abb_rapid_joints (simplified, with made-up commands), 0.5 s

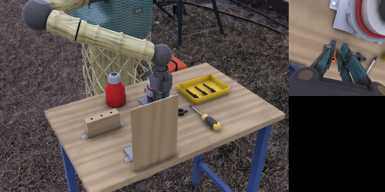R joints 102 48 63 107 -87 -70 -118, 714 -219 64, 0 1 -100, 8 100 1, 16. Torso joints 728. Base. Camera 1723 -943 913, -71 45 -54, 55 84 -2
MoveAbsJ [101.7,47.5,63.1,107.4,-87.3,-69.9,-118.1], v10, fine, tool0;
g_MoveTo 15.9;
Set_torso [728.2];
Set_base [0.0,0.0,0.0];

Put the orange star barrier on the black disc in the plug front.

MoveAbsJ [100.5,46.9,61.8,106.8,-88.5,-67.8,-118.3], v60, fine, tool0;
